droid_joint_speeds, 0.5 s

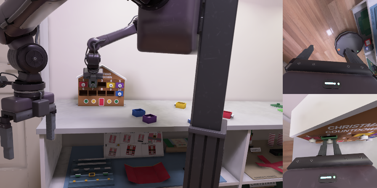R joints 82 38 -109 71 -65 -34 -1, 616 -370 142, 33 -47 -82, -82 -57 0, 20. L joints -52 73 29 124 -75 -22 110, 271 388 132, 0 0 -100, 0 -100 0, 110. Torso joints 827. Base. Camera -155 755 372, 36 -91 -20, -92 -38 6

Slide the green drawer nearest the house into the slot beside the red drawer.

[0.00, 0.01, 0.00, -0.04, 0.03, 0.02, -0.05, 0.68, 0.00, 0.00, 0.00, 0.00, 0.00, 0.00, 0.00, 0.00, 0.000, 0.000, 0.000, 0.000]
